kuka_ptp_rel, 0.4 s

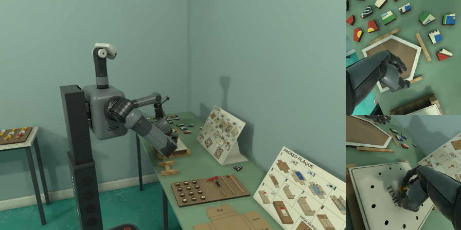R joints 39 23 -72 98 14 -65 64, 502 94 40, -4 5 -100, 92 38 -2, 7, tips 16 30 107, 25 61 108, 6 45 64, -13 42 57. L joints 24 46 -13 86 56 -92 104, 599 355 108, 9 -71 -70, -8 -71 70, 29, tips 17 -24 124, 26 -69 125, 6 -70 125, -15 -70 121. Torso joints 707. Base. Camera -291 -1381 830, 46 83 -32, 87 -49 -2

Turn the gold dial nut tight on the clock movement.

R: PTP_REL {A1 -2.79, A2 -15.69, A3 2.63, A4 -11.85, A5 -12.20, A6 -26.91, A7 33.46}
R: GRIP(0.0)
L: PTP_REL {A1 -0.01, A2 -0.01, A3 -0.01, A4 0.05, A5 -0.02, A6 -0.01, A7 0.04}
L: GRIP(28.8)
